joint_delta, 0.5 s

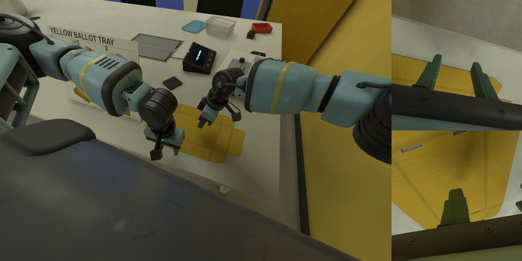R joints 126 -3 -112 72 -61 58 153, 483 127 797, -18 30 -94, -98 -6 17, 0. L joints 129 48 -115 136 84 -75 94, 339 195 790, -8 3 -100, -11 99 4, 49. Torso joints 342. Camera 199 27 1228, 49 21 -85, 40 -92 0

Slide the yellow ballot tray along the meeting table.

R472484489472490487486500
